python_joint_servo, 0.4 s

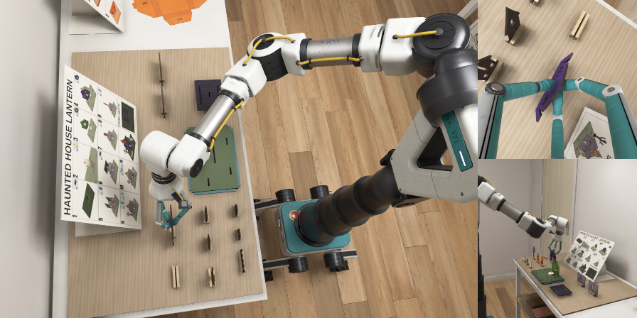R joints 53 25 -66 85 72 -73 51, 611 5 97, 0 42 -91, 100 -1 0, 0, tips 0 -8 199, 4 3 199, -4 3 199. Torso joints 503. Base. Camera 573 191 1174, -16 -31 -94, -98 14 12
arm.servo_j([0.920, 0.440, -1.151, 1.484, 1.253, -1.270, 0.882])
arm.gripper.move(0.000)
arm.move_thumb(0.000, -0.008, 0.199)
arm.move_index(0.004, 0.003, 0.199)
arm.move_middle(-0.004, 0.003, 0.199)
torso.move(0.503)
base.move(0.000, 0.000, 0.000)

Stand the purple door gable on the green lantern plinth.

arm.servo_j([0.942, 0.454, -1.135, 1.527, 1.267, -1.308, 0.911])
arm.gripper.move(0.008)
arm.move_thumb(0.000, 0.004, 0.194)
arm.move_index(-0.011, -0.007, 0.191)
arm.move_middle(0.012, -0.007, 0.191)
